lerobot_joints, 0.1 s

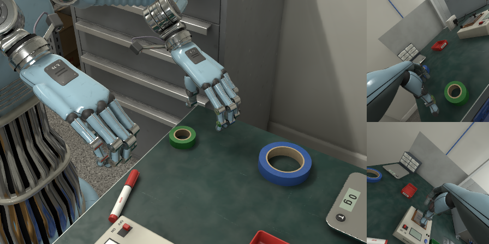R joints 83 72 -25 120 64 -98 57, 594 -182 239, 0 0 -100, 100 0 0, 45, tips 16 58 127, 25 120 127, 6 120 127, -11 121 122, -27 124 106. L joints 50 71 -24 131 48 -72 49, 576 161 64, 1 0 -100, -97 26 -1, 92, tips 16 -35 127, 25 -143 127, 6 -143 127, -11 -144 123, -27 -146 106. Torso joints 197. Camera 1015 -577 747, -43 64 -64, 83 55 -1
{"right_j1.pos": 82.6, "right_j2.pos": 72.0, "right_j3.pos": -25.4, "right_j4.pos": 120.5, "right_j5.pos": 64.2, "right_j6.pos": -98.0, "right_j7.pos": 56.7, "right_grip.pos": 42, "right_thumb_x.pos": 16.3, "right_thumb_y.pos": 58.1, "right_thumb_z.pos": 127.4, "right_index_x.pos": 24.8, "right_index_y.pos": 119.7, "right_index_z.pos": 127.3, "right_middle_x.pos": 6.4, "right_middle_y.pos": 120.0, "right_middle_z.pos": 127.2, "right_ring_x.pos": -11.2, "right_ring_y.pos": 121.2, "right_ring_z.pos": 122.4, "right_little_x.pos": -27.3, "right_little_y.pos": 124.2, "right_little_z.pos": 106.5, "left_j1.pos": 49.9, "left_j2.pos": 70.7, "left_j3.pos": -24.3, "left_j4.pos": 130.8, "left_j5.pos": 47.7, "left_j6.pos": -72.2, "left_j7.pos": 49.2, "left_grip.pos": 85, "left_thumb_x.pos": 16.1, "left_thumb_y.pos": -34.9, "left_thumb_z.pos": 126.8, "left_index_x.pos": 24.8, "left_index_y.pos": -143.0, "left_index_z.pos": 127.0, "left_middle_x.pos": 6.2, "left_middle_y.pos": -143.1, "left_middle_z.pos": 127.4, "left_ring_x.pos": -11.1, "left_ring_y.pos": -143.9, "left_ring_z.pos": 122.7, "left_little_x.pos": -27.2, "left_little_y.pos": -146.5, "left_little_z.pos": 106.4, "t1.pos": 196.7}

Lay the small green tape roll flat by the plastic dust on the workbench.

{"right_j1.pos": 82.6, "right_j2.pos": 72.0, "right_j3.pos": -25.4, "right_j4.pos": 120.5, "right_j5.pos": 64.2, "right_j6.pos": -98.0, "right_j7.pos": 56.6, "right_grip.pos": 42, "right_thumb_x.pos": 16.2, "right_thumb_y.pos": 57.3, "right_thumb_z.pos": 127.0, "right_index_x.pos": 24.8, "right_index_y.pos": 119.2, "right_index_z.pos": 127.4, "right_middle_x.pos": 6.4, "right_middle_y.pos": 120.0, "right_middle_z.pos": 127.3, "right_ring_x.pos": -11.3, "right_ring_y.pos": 121.0, "right_ring_z.pos": 122.4, "right_little_x.pos": -27.2, "right_little_y.pos": 124.0, "right_little_z.pos": 106.5, "left_j1.pos": 49.4, "left_j2.pos": 70.8, "left_j3.pos": -24.1, "left_j4.pos": 131.9, "left_j5.pos": 49.8, "left_j6.pos": -69.7, "left_j7.pos": 46.5, "left_grip.pos": 85, "left_thumb_x.pos": 15.9, "left_thumb_y.pos": -34.8, "left_thumb_z.pos": 126.8, "left_index_x.pos": 24.7, "left_index_y.pos": -143.2, "left_index_z.pos": 126.9, "left_middle_x.pos": 6.2, "left_middle_y.pos": -143.4, "left_middle_z.pos": 127.3, "left_ring_x.pos": -11.1, "left_ring_y.pos": -144.1, "left_ring_z.pos": 122.6, "left_little_x.pos": -27.8, "left_little_y.pos": -147.1, "left_little_z.pos": 106.4, "t1.pos": 196.8}
